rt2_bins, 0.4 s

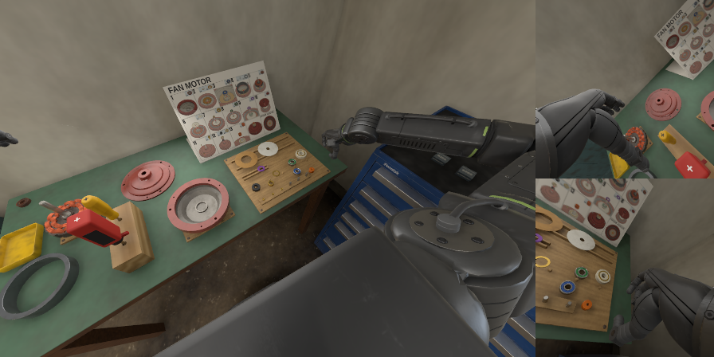R 429 -431 116, 0 0 -100, 96 -27 0, 25, tips 13 13 90, 13 65 91, 5 37 62, -9 33 55, -18 33 50. L 502 269 352, 0 0 -100, -100 0 0, 81, tips 13 10 103, 18 -89 104, 3 -90 105, -11 -90 102, -24 -88 86. Base. Camera 118 -34 566, 53 -27 -80, -46 -89 0

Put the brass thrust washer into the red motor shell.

0 155 186 98 127 128 130 175 128 128 128 128 128 128 128 128 128 128 128 128 128 128 129 128 128 128 128 128 128 0 128 128 128 128 128 128 128 128 128 128 128 128 128 128 128 128 128 128
